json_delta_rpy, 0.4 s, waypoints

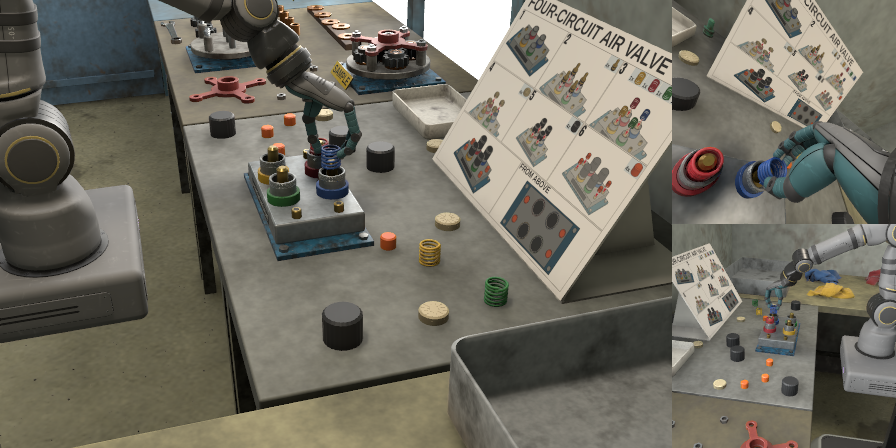R 459 -38 111, 0 0 -100, 86 -51 0, 23, tips 13 20 104, 21 55 105, 5 55 105. Base. Camera 201 -1030 562, 22 84 -49, 96 -27 -2

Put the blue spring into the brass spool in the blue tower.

{"arm": {"position": {"x": 0.0, "y": -0.3, "z": -10.2}, "rotation": {"roll": 0.0, "pitch": 0.1, "yaw": -18.1}, "grip": 0.09, "thumb": {"thumb_x": 0.8, "thumb_y": 8.4, "thumb_z": -1.9}, "index": {"index_x": -0.7, "index_y": -4.2, "index_z": -1.0}, "middle": {"middle_x": -0.1, "middle_y": -3.9, "middle_z": -1.2}}, "base": {"forward": 0.1, "left": 0.1, "turn_left": 0.0}}
